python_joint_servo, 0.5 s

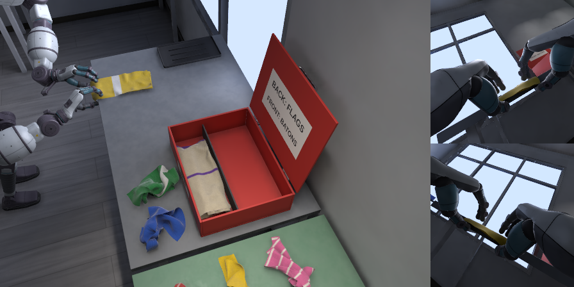R joints 13 31 -9 117 7 5 20, 635 -196 -2, 80 33 -50, 46 19 87, 36, tips 21 29 153, 30 86 155, 6 86 155. L joints 93 29 -119 114 -53 -83 115, 636 -87 4, 81 -32 -50, -46 19 -87, 34, tips 22 -31 153, 30 -85 155, 6 -85 155. Torso joints 408. Base. Camera 756 -1591 1254, 20 59 -78, 95 -32 0
right.servo_j([0.224, 0.540, -0.163, 2.034, 0.114, 0.088, 0.343])
right.gripper.move(0.036)
right.move_thumb(0.021, 0.029, 0.153)
right.move_index(0.030, 0.086, 0.155)
right.move_middle(0.006, 0.086, 0.155)
left.servo_j([1.621, 0.503, -2.078, 1.987, -0.928, -1.454, 2.013])
left.gripper.move(0.034)
left.move_thumb(0.022, -0.031, 0.153)
left.move_index(0.030, -0.085, 0.155)
left.move_middle(0.006, -0.085, 0.155)
torso.move(0.408)
base.move(0.000, 0.000, 0.000)

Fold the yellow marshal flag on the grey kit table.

right.servo_j([0.205, 0.547, -0.147, 2.072, 0.118, 0.067, 0.345])
right.gripper.move(0.029)
right.move_thumb(0.022, 0.034, 0.153)
right.move_index(0.030, 0.082, 0.154)
right.move_middle(0.006, 0.083, 0.154)
left.servo_j([1.640, 0.505, -2.085, 2.013, -0.915, -1.467, 2.002])
left.gripper.move(0.029)
left.move_thumb(0.022, -0.033, 0.153)
left.move_index(0.030, -0.082, 0.155)
left.move_middle(0.006, -0.082, 0.155)
